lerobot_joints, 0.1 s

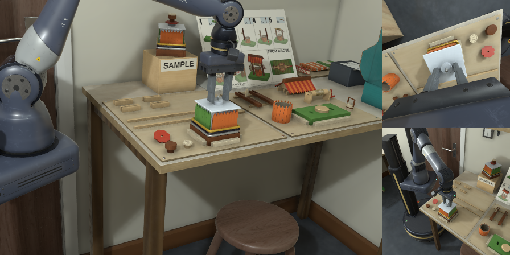R joints 43 36 71 0 73 -110, 428 -342 117, 0 0 -100, -92 40 0, 36. Torso joints 444. Base. Camera -542 -953 507, 75 53 -39, 60 -79 7
{"j1.pos": 42.9, "j2.pos": 35.8, "j3.pos": 70.9, "j4.pos": 0.1, "j5.pos": 73.4, "j6.pos": -109.5, "grip.pos": 33, "t1.pos": 444.0, "forward.pos": 0.0, "left.pos": 0.0, "turn_left.pos": 0.0}

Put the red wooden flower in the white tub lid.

{"j1.pos": 43.3, "j2.pos": 34.2, "j3.pos": 69.4, "j4.pos": 0.8, "j5.pos": 76.9, "j6.pos": -110.3, "grip.pos": 33, "t1.pos": 444.1, "forward.pos": 0.0, "left.pos": 0.0, "turn_left.pos": 0.0}
